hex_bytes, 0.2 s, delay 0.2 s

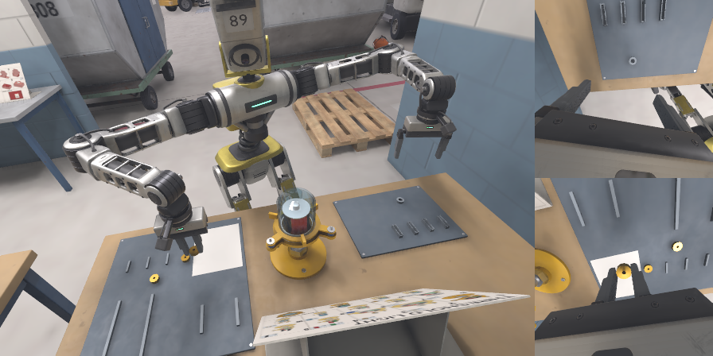R -246 542 407, -1 100 0, -99 -1 -17, 25. L 423 498 681, 0 100 0, -99 0 15, 110. Base. Camera 676, -6 63 78, 100 10 0

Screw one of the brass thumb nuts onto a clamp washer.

8906237527F181A63EFEF800800800800800800000800800800
